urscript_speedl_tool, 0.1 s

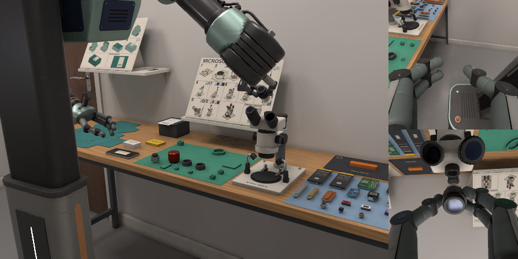R 215 207 1167, 43 70 58, -81 0 59, 26, tips 0 -22 145, 12 21 146, -12 21 147. L -303 326 1171, 77 47 -43, -49 1 -87, 30, tips 0 24 145, 12 -23 146, -12 -23 146. Base. Camera 532, -1 27 96, 100 3 0

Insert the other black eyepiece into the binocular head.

speedl(in_tool([0.003, 0.000, -0.009, 0.00, 0.00, 0.00]), a=5) # right
rq_move(233) # right
set_thumb([0.000, 0.000, 0.000]) # right
set_index([0.000, 0.000, 0.000]) # right
set_middle([0.000, 0.000, 0.000]) # right
speedl(in_tool([0.002, 0.005, 0.001, 0.00, 0.00, 0.00]), a=5) # left
rq_move(194) # left
set_thumb([0.000, 0.000, 0.000]) # left
set_index([0.000, 0.000, 0.000]) # left
set_middle([0.000, 0.000, 0.000]) # left
set_base([-0.169, -0.048, 0.00])
